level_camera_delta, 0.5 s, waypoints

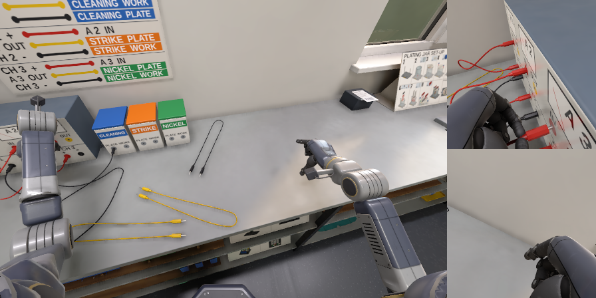R 276 473 422, -15 87 47, 0 -48 88, 72, tips 15 -12 123, 16 105 124, 6 44 74, -10 40 66, -21 39 60. L -622 468 440, -12 89 44, 95 -3 30, 0, tips 17 -38 106, 19 -53 108, 6 -43 68, -10 -40 61, -21 -39 55. Base. Head 0 46. Camera 582, 0 72 70, 100 0 0

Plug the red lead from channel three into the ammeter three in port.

R500500500500500500499t500500500i500500500m500500501r500500501l500500500 L499499506501500500500t503481488i504518487m500499495r500498496l500499497 B500500500 E500500
